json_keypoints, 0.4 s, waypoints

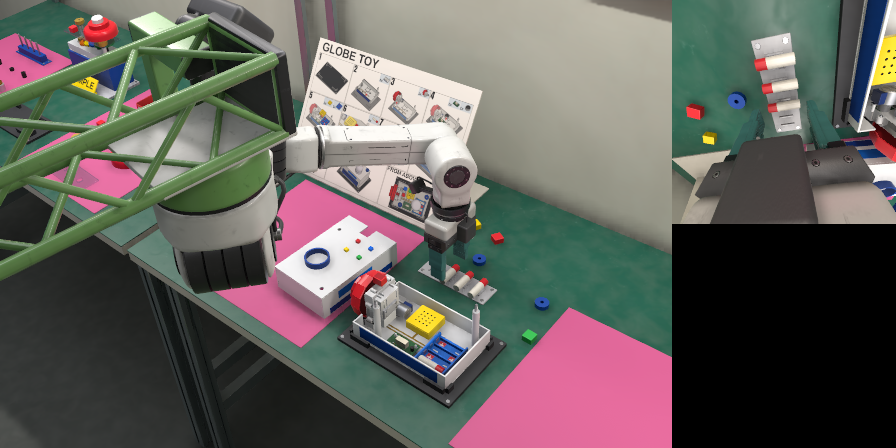R 812 102 40, 0 0 -100, -98 -18 0, 62. Base. Camera 25 -686 1068, 43 64 -64, 78 -62 -8
{"arm": {"points": [812.5, 101.4, 159.7, 852.5, 109.1, 39.6, 771.5, 94.2, 39.9]}, "base": [0.0, 0.0, 0.000]}

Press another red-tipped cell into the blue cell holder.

{"arm": {"points": [812.7, 100.4, 143.2, 852.8, 107.7, 23.0, 771.6, 93.5, 23.3]}}
